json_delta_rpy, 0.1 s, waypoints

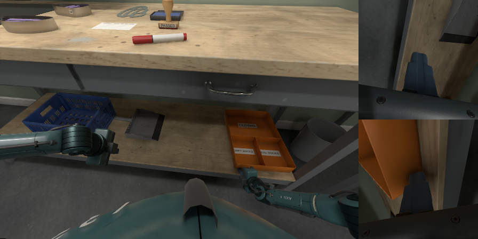R 495 -286 26, 78 15 -61, -60 -11 -79, 0. L 389 284 297, 42 0 -91, 91 -1 42, 0. Base. Head 6 46. Camera 110 8 784, 69 7 -72, 10 -100 0

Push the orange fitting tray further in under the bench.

{"right": {"position": {"x": -4.0, "y": -0.4, "z": 2.0}}, "left": {"position": {"x": 0.0, "y": 0.0, "z": -1.0}}, "base": {"forward": 0.3, "left": 0.0, "turn_left": 0.0}, "head": {"pan": 0.0, "tilt": -0.1}}
